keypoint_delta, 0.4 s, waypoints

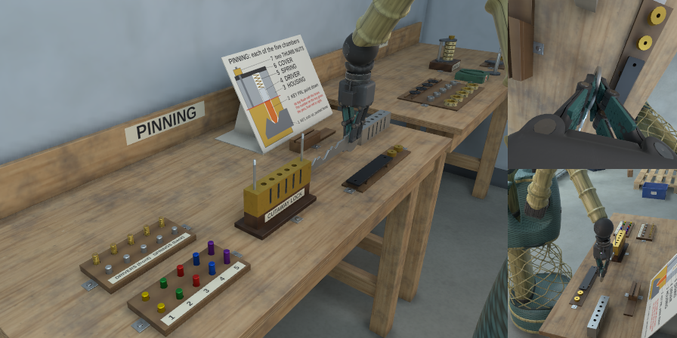R 266 474 1115, 1 100 0, 76 0 -65, 5. Camera 564, 0 46 89, 100 1 0

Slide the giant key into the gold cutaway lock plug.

R495503497501500497494500503
